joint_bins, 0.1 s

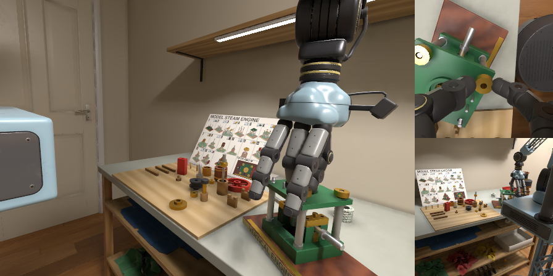R joints 70 34 50 125 -42 41 -162, 508 -249 970, -2 0 -100, -99 15 2, 19, tips 0 -22 176, 30 99 175, 0 20 178, -30 100 175. Torso joints 546. Camera 132 -349 1096, 73 66 -15, 68 -74 5

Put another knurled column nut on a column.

127 128 127 128 127 127 129 6 128 128 128 128 128 128 128 128 128 128 128 128 128
